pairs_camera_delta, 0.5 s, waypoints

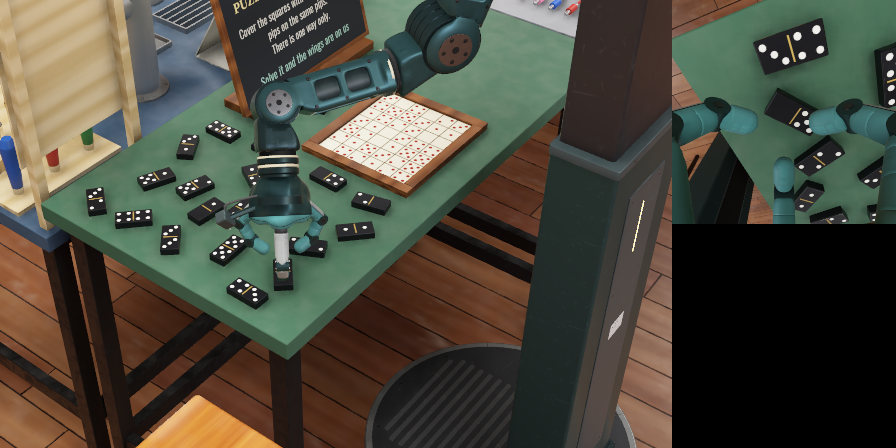R -81 53 1679, 0 77 64, -7 -64 76, 46, tips 0 -31 137, 27 15 136, -27 16 136. Base. Camera 1168, 0 -77 -64

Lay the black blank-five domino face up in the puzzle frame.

position x=+0 y=+32 z=+26 grip=+1 thumb thumb_x=+0 thumb_y=+0 thumb_z=+0 index index_x=+0 index_y=+0 index_z=+0 middle middle_x=+0 middle_y=+0 middle_z=+0 | base forward=+0 left=+0 turn_left=+0.0
